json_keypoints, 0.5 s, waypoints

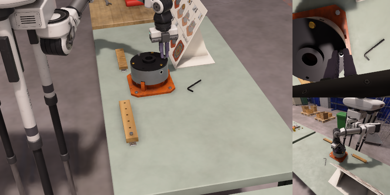R 653 120 132, 0 0 -100, 98 22 0, 10. Base. Camera 661 -1490 976, -5 83 -55, 100 2 -6
{"arm": {"points": [652.7, 120.5, 252.1, 637.9, 117.0, 132.1, 667.6, 123.8, 132.1]}, "base": [0.0, 0.0, 0.000]}

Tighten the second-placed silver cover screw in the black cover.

{"arm": {"points": [652.7, 120.1, 251.7, 646.6, 128.1, 131.7, 658.6, 112.2, 131.7]}, "base": [-0.5, 0.0, 0.000]}
